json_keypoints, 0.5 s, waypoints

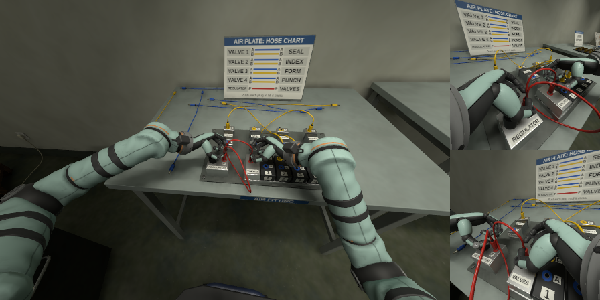R 514 -6 76, -9 80 -59, 99 11 -1, 7, tips 15 25 90, 15 53 92, 5 36 60. L 510 68 75, -17 -77 -62, -97 23 -2, 7, tips 15 -26 91, 15 -53 92, 5 -36 62. Base. Head 9 33. Camera 200 14 421, 68 12 -72, 14 -99 -3
{"right": {"points": [525.3, -102.1, 147.0, 500.6, -7.2, 76.6, 527.6, -4.2, 76.4], "thumb": [15.0, 25.1, 90.1], "index": [15.3, 53.2, 92.1], "middle": [5.1, 36.3, 59.9]}, "left": {"points": [530.0, 160.5, 149.1, 496.7, 71.6, 74.6, 522.6, 65.4, 75.2], "thumb": [14.8, -25.7, 90.9], "index": [14.7, -53.4, 91.5], "middle": [5.1, -36.5, 62.0]}, "base": [0.0, 0.0, 0.000], "head": [0.149, 0.581]}

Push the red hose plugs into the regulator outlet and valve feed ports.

{"right": {"points": [523.6, -103.1, 146.3, 502.4, -7.7, 76.0, 522.2, -5.5, 75.8], "thumb": [15.0, 30.1, 91.0], "index": [15.3, 46.0, 91.3], "middle": [5.1, 36.5, 61.4]}, "left": {"points": [528.6, 161.0, 149.9, 498.4, 71.3, 75.5, 518.1, 66.6, 75.9], "thumb": [14.8, -29.8, 90.9], "index": [15.9, -47.4, 91.7], "middle": [5.1, -36.6, 62.3]}, "base": [-0.1, 0.0, 0.000]}
